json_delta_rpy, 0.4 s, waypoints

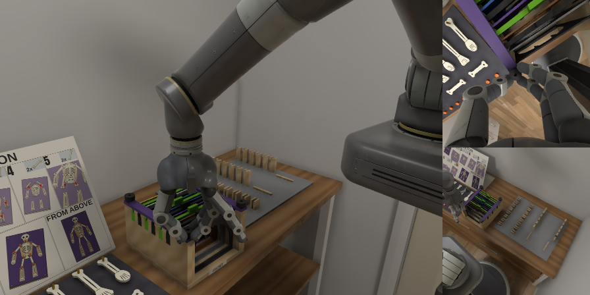R 336 377 150, -2 -3 -100, -48 -88 4, 5, tips 0 -18 175, 30 10 177, 0 11 178, -30 100 175. Base. Camera -159 740 559, 70 -62 -35, -65 -76 4

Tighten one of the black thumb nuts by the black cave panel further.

{"arm": {"position": {"x": 3.9, "y": 4.5, "z": 0.0}, "rotation": {"roll": -0.1, "pitch": 0.1, "yaw": -24.1}, "grip": 0.00, "thumb": {"thumb_x": 0.0, "thumb_y": 23.1, "thumb_z": -11.3}, "index": {"index_x": 0.0, "index_y": -17.6, "index_z": -8.6}, "middle": {"middle_x": 0.0, "middle_y": -20.7, "middle_z": -9.8}, "ring": {"ring_x": 0.0, "ring_y": -1.3, "ring_z": 0.0}}, "base": {"forward": -0.1, "left": 0.0, "turn_left": 0.0}}
